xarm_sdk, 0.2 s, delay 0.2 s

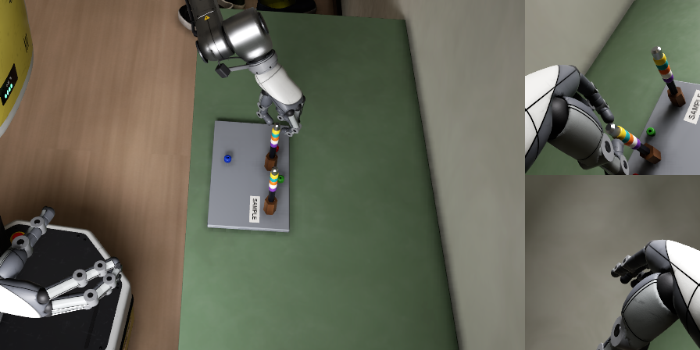R 362 -418 558, 54 84 7, 84 -54 -4, 104, tips 9 -10 133, 25 112 135, 7 113 135, -11 113 131. L 607 163 151, 1 0 -100, -87 49 -1, 12, tips 16 -31 122, 18 -71 123, 7 -47 80, -11 -44 71. Base. Camera 585 -930 1444, 0 60 -80, 99 11 9
right.set_servo_cartesian([362.0, -418.4, 557.7, -27.9, -85.2, -95.1])
right.set_gripper_position(850)
right.move_thumb(8.8, -10.0, 133.1)
right.move_index(24.9, 112.2, 134.9)
right.move_middle(6.5, 112.7, 135.3)
right.move_ring(-11.4, 113.1, 131.3)
left.set_servo_cartesian([607.2, 163.3, 150.8, -179.7, 0.0, -119.1])
left.set_gripper_position(99)
left.move_thumb(16.5, -30.9, 122.0)
left.move_index(17.8, -71.3, 123.3)
left.move_middle(7.0, -47.0, 79.9)
left.move_ring(-10.9, -43.9, 70.9)
base.move(0.0, 0.0, 0.0)

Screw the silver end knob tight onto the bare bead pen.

right.set_servo_cartesian([362.1, -418.3, 557.7, -27.1, -85.3, -95.9])
left.set_servo_cartesian([606.7, 162.5, 150.1, -179.7, 0.0, -119.2])
left.set_gripper_position(21)
left.move_thumb(17.9, -37.7, 122.0)
left.move_index(18.9, -64.5, 123.4)
left.move_middle(7.0, -47.0, 79.3)
left.move_ring(-10.9, -43.9, 71.0)
base.move(0.1, -0.2, 0.0)
